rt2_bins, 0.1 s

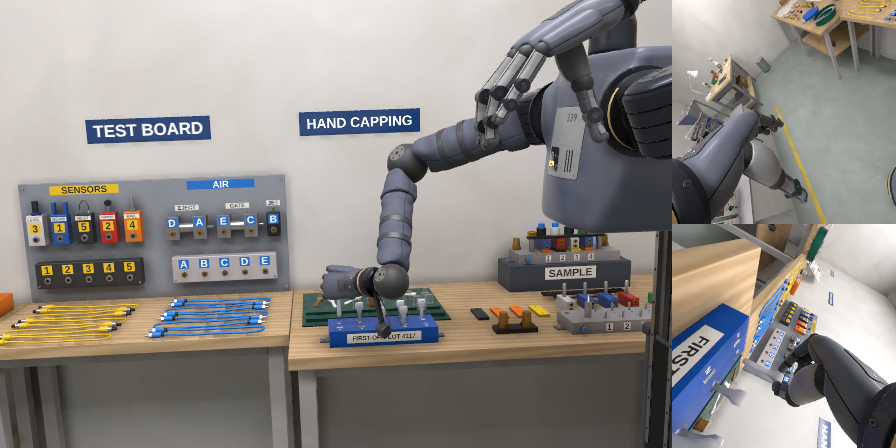R 497 -388 115, 1 -97 -25, 100 1 0, 7, tips 15 31 124, 16 60 125, 6 44 67, -10 42 59, -22 41 54. L 291 365 485, 0 0 -100, -100 0 0, 96, tips 15 12 123, 21 -106 124, 4 -106 125, -13 -107 122, -28 -104 102. Base. Camera 519 995 505, -2 -99 -17, -100 2 -4

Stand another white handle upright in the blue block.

0 128 128 126 128 128 128 255 128 128 128 128 128 128 128 128 128 128 128 128 128 128 128 128 128 128 128 128 128 0 128 128 128 128 128 128 128 128 128 128 128 128 128 128 128 128 128 128
